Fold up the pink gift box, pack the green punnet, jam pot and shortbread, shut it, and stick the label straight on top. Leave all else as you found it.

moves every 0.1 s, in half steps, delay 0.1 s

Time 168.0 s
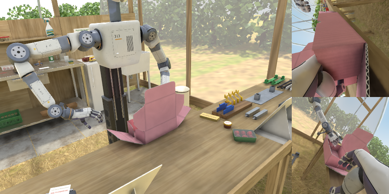C522 R420638503544587522583451528059t515508625i521582626m504584626r488582622l472576610e345537497 L529658541550550430578508561000t517463607i519449608m507455563r490457556l478458551e531597661

R497512458510490492500t500509500i500494500m500494500r500495500 L498508502
R499512458510490492500t500509500i500495500m500494500r500496500
R499512458510490492500t500506499i500495499m500497499
R499512458510490492500t500502499i500498499e529540479
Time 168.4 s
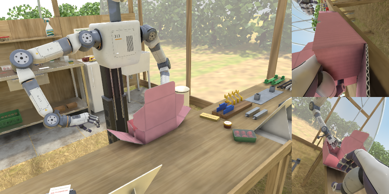C522 R420640495547582531577444530037t515520625i521572626m504573626r488572622l472573610e348545494 L529658541550551430578508562000t517463607i519449608m507455563r490457556l478458551e531597661

R501514458510490492500t500502500
R513520466508492490500i500502500
R521528473506496490500
R527530477506496492500
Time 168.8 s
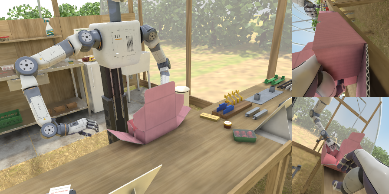C522 R421643487550577540571437531031t515523625i521570625m504570625r488570622l472573610e355554491 L528658541550551430578508562000t517463607i519449608m507455563r490457556l478458551e531597661

R525530477506496492500
R529534477506498492500
R531536479504498490500
R531536479504498490500
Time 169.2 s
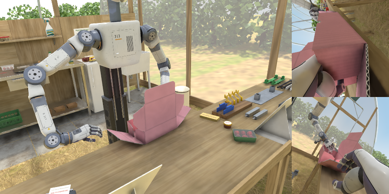C522 R426649483554571544566431530031t516524625i521570625m504570625r488570622l472573610e363565489 L529658541550551430578508562000t517463607i519449608m507455563r490457556l478458551e531597661

R536534489506498492500
R552528517506500494500
R565514542504500494500
R563478548502500494500
